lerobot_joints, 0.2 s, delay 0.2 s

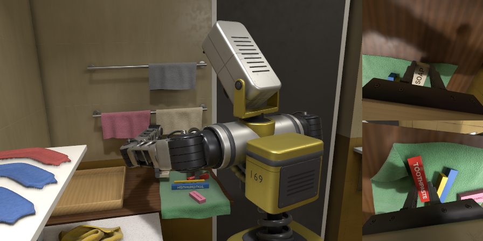R joints 78 14 -92 78 80 -83 -28, 475 -23 30, 0 0 -100, -100 -5 0, 25. L joints 73 18 -73 58 70 -91 -75, 568 132 49, 0 0 -100, 92 -39 0, 34. Torso joints 412. Base. Camera -528 501 571, 89 -41 -23, -42 -91 -3
{"right_j1.pos": 78.5, "right_j2.pos": 13.9, "right_j3.pos": -91.9, "right_j4.pos": 78.4, "right_j5.pos": 80.0, "right_j6.pos": -83.1, "right_j7.pos": -27.8, "right_grip.pos": 23, "left_j1.pos": 73.1, "left_j2.pos": 17.8, "left_j3.pos": -72.6, "left_j4.pos": 58.4, "left_j5.pos": 70.1, "left_j6.pos": -91.3, "left_j7.pos": -74.8, "left_grip.pos": 31, "t1.pos": 411.9, "forward.pos": 0.0, "left.pos": 0.0, "turn_left.pos": 0.0}

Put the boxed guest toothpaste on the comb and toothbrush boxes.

{"right_j1.pos": 80.9, "right_j2.pos": 15.8, "right_j3.pos": -89.8, "right_j4.pos": 80.8, "right_j5.pos": 81.7, "right_j6.pos": -86.2, "right_j7.pos": -24.2, "right_grip.pos": 18, "left_j1.pos": 72.3, "left_j2.pos": 18.9, "left_j3.pos": -72.6, "left_j4.pos": 62.1, "left_j5.pos": 69.9, "left_j6.pos": -91.7, "left_j7.pos": -72.4, "left_grip.pos": 27, "t1.pos": 411.9, "forward.pos": 0.1, "left.pos": 0.0, "turn_left.pos": 0.0}
